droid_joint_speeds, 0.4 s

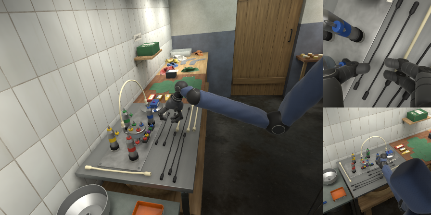R joints 17 13 24 93 25 -90 129, 767 -687 82, 33 -25 -91, -94 -4 -33, 29, tips 0 -26 158, 15 25 160, -15 25 160. Torso joints 937. Base. Camera 882 290 701, -7 -88 -47, -98 14 -12

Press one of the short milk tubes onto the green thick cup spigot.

[0.04, 0.05, 0.13, -0.16, 0.14, -0.48, 0.24, 0.81, 0.000, 0.000, 0.000, 0.000, 0.000, 0.000, 0.000, 0.000, 0.000, -0.002, 0.000, 0.000, 0.000]
